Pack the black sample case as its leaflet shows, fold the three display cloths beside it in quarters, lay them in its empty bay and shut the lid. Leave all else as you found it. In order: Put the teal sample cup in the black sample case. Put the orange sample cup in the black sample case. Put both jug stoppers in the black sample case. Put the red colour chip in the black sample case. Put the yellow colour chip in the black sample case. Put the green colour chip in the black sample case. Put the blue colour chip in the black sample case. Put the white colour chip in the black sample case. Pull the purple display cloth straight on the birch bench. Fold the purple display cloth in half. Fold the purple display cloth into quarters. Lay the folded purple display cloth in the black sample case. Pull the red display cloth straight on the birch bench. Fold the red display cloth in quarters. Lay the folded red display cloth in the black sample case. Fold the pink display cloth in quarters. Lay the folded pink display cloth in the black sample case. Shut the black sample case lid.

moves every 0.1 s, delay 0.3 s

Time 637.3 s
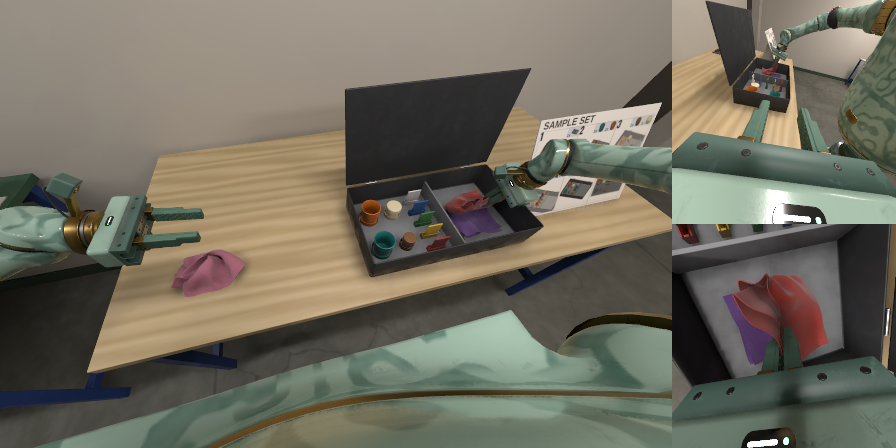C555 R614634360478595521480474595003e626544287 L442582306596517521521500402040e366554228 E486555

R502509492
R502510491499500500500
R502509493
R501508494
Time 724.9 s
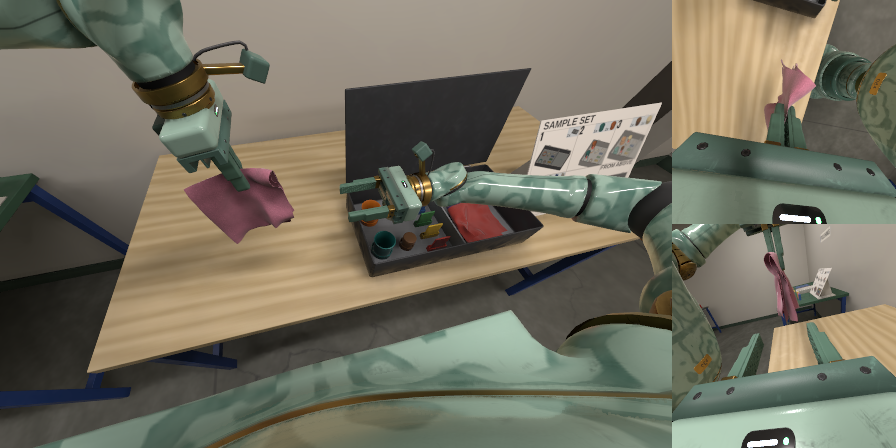C555 R505583321402500479479499598062e616560295 L465565313513599503521500402003e396508273 E486555

R497498499
R493496499
R486493498499500500500
R480491498
R476489497
R473488496
R473488496
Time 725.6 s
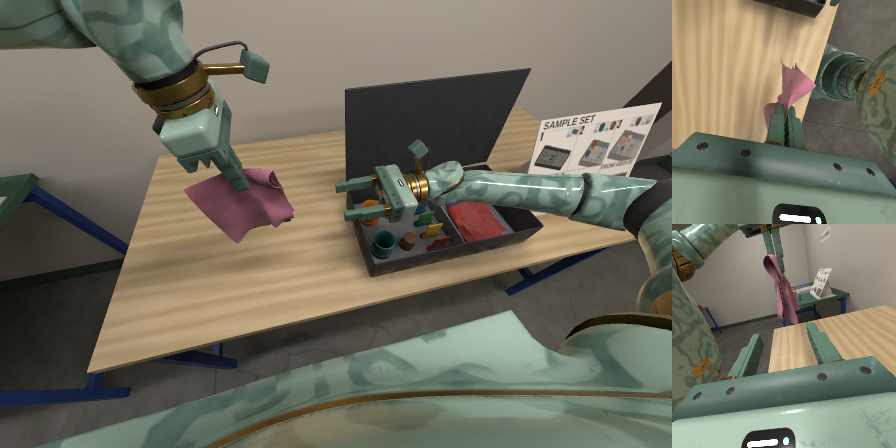C555 R501581320402500479479500598062e614561297 L465565313513599503521500402003e396508273 E486555

R474490497
R477493497
R480495496
R483497495
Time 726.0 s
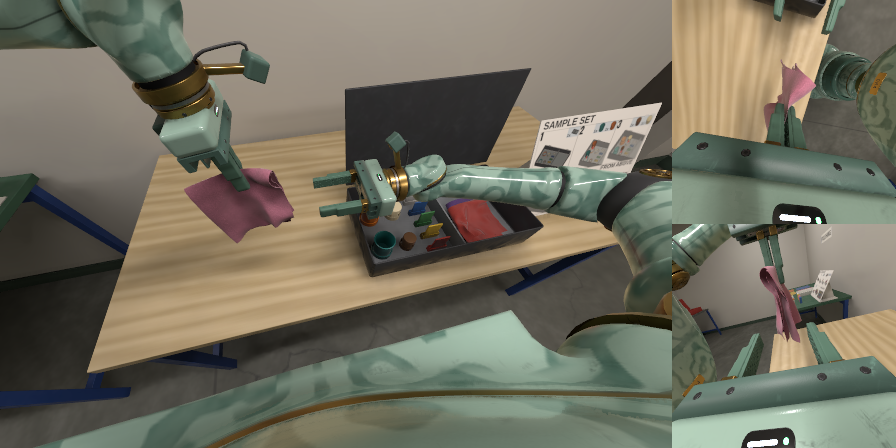C555 R490576319402500479479500598062e607563303 L465565313513599503521500402003e396508273 E486555

R484498496
R484499496e487500508
R483499496
R484499496
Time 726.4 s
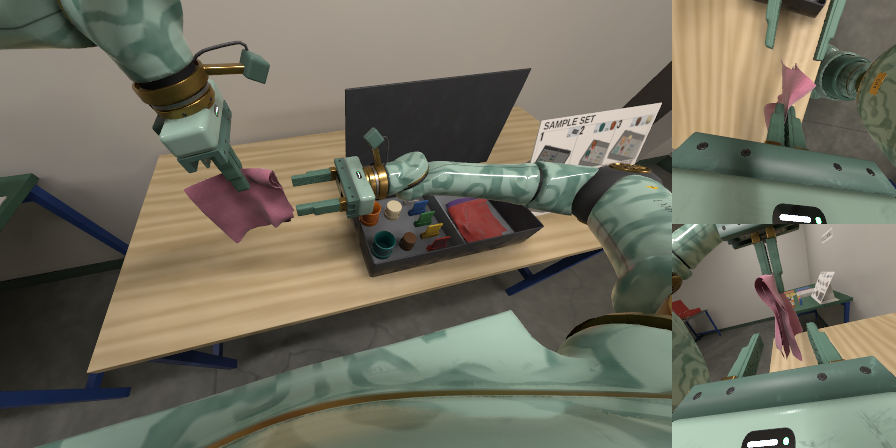C555 R481575317402500479479501598062e601564306 L465565313513599503521500402003e396508273 E486555

R484500496
R486499496
R488499497
R492499497
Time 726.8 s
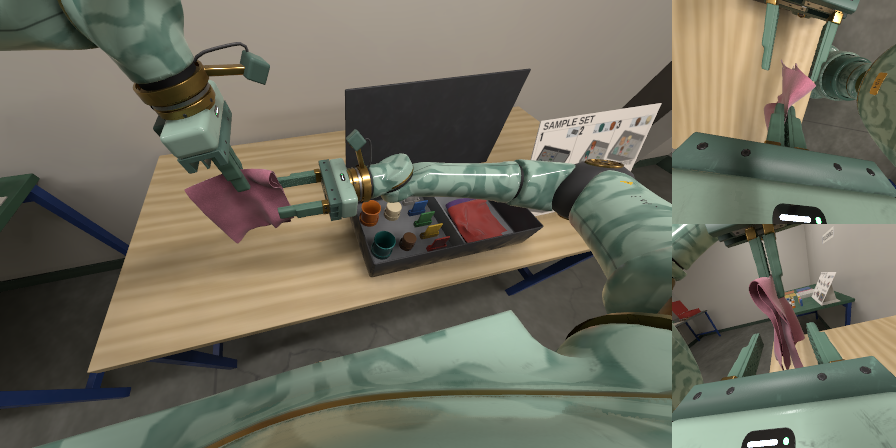C555 R474575316402500479479501598062e596565310 L465566314513599503521500402003e396508274 E486555

R495500498
hold
hold
hold
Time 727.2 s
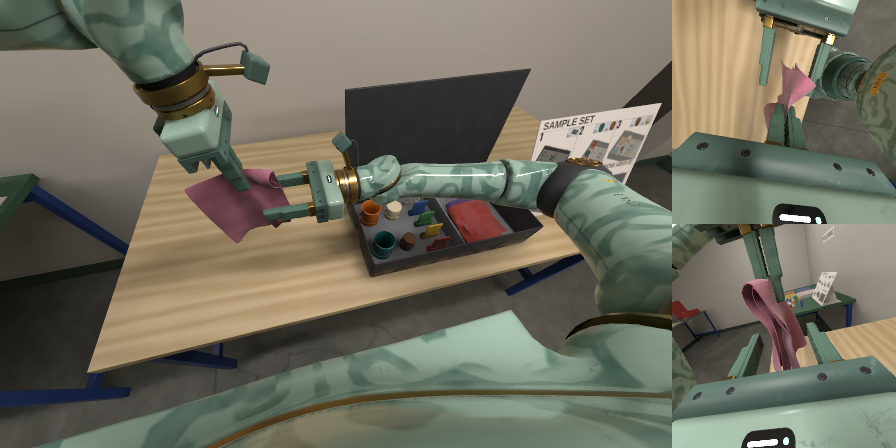C555 R469575315402500479479501598062e592566311 L465566314513599503521500402003e396508273 E486555

R500499499500500500460
R500499499500500500460
R500499500500500500460
R500500500500500500478
hold
